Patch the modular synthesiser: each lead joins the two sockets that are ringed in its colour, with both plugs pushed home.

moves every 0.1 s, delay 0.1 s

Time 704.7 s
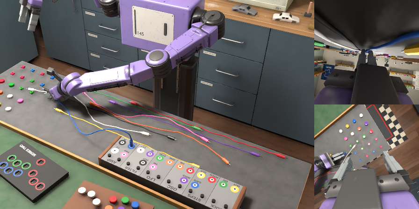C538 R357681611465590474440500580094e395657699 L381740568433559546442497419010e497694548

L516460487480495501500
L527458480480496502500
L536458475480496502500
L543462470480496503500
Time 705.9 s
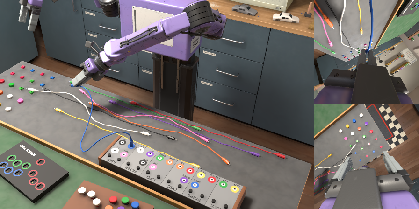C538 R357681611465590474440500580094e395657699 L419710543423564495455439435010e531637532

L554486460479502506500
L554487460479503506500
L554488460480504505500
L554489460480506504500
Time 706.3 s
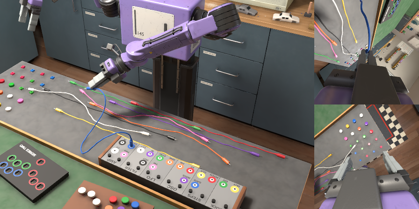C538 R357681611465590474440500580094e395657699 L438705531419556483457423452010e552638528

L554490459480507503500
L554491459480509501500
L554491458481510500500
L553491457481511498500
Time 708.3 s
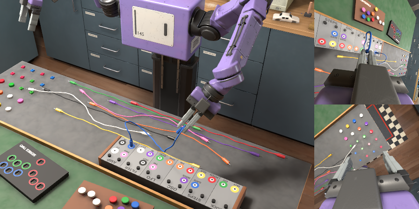C538 R357681611465590474440500580094e395657699 L518695459441577475422453542010e579626543

L525539448486501482500
L519549458486501483500
L514554468486500483500
L508552478485500483500
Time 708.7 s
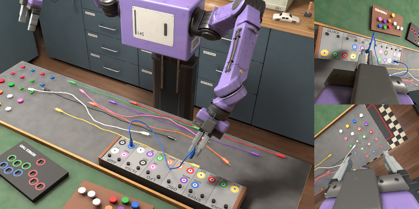C538 R357681611465590474440500580094e395657699 L526707444455582465416475548010e571632535

L505546485485499484500
L502535491488499487500
L500525494491499491500
L499515496
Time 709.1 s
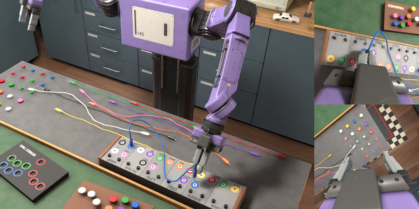C538 R357681611465590474440500580094e395657699 L528721440469583453413496550010e564634531

L499508497
hold
hold
hold
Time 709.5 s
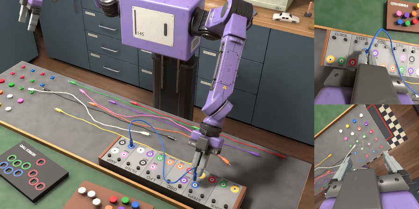C538 R357681611465590474440500580094e395657699 L528724440472582450413500549010e562634531

hold
hold
L500502496
hold
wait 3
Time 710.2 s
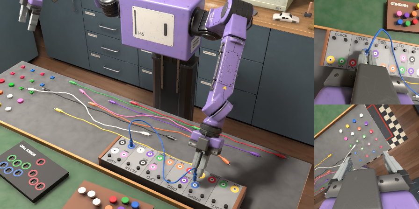C538 R357681611465590474440500580094e395657699 L528724439472582450413500549010e562634530

hold
L500503496
L501503495
L502504495
L501505495
L501506496
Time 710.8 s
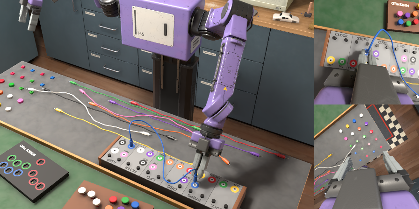C538 R357681611465590474440500580094e395657699 L529725439472582450413500549010e562635530

L500507497
L500508497
L500508497
L500509497
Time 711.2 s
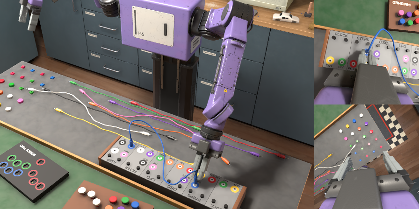C538 R357681611465590474440500580094e395657699 L529726439472582450413500549010e562636529

L500509497
L500510497
L500510497
L501511498
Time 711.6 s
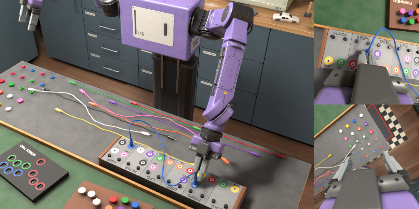C538 R357681611465590474440500580094e395657699 L529728439472582450413500549010e562637529

L501512498
L502514498
L502514498
L502515498
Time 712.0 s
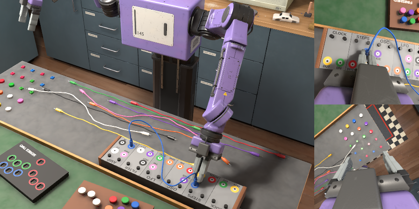C538 R357681612465590474440500580094e395657699 L529729439471581449413500549010e563638528

L503518498
L503520498503500499500
L503522498
L504525498
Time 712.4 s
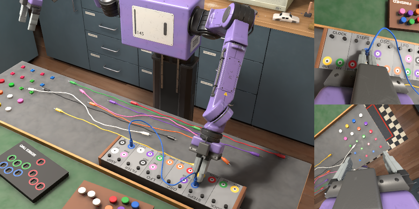C538 R357682612465590473440501580094e395657699 L529729439471580447413500549010e564639528

L504527498
L505530498
L505532498
R501501491 L500507493501500500500
